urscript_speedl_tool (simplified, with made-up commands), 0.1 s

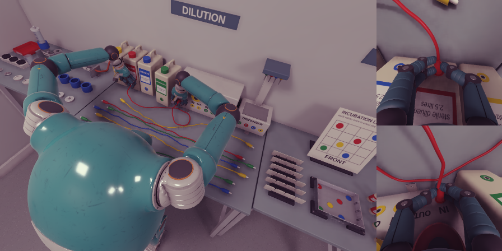R -1 734 785, -8 95 31, -90 -20 38, 1, tips 0 -11 143, 12 1 144, -12 14 146. L -300 728 917, 21 96 17, -90 13 42, 4, tips 0 9 143, 12 -12 147, -12 -12 146. Base. Camera 784, 6 76 64, 100 -8 0

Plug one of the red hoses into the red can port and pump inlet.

right: speedl(in_tool([0.000, 0.000, 0.000, 0.00, 0.00, 0.00]), a=5)
right: rq_move(255)
right: set_thumb([0.000, 0.000, 0.000])
right: set_index([0.000, 0.000, 0.000])
right: set_middle([0.000, 0.000, 0.000])
left: speedl(in_tool([0.044, 0.007, -0.003, 0.00, 0.00, 0.00]), a=5)
left: rq_move(255)
left: set_thumb([0.000, 0.000, 0.000])
left: set_index([0.000, 0.000, 0.000])
left: set_middle([0.000, 0.000, 0.000])
set_base([0.003, 0.000, -0.01])
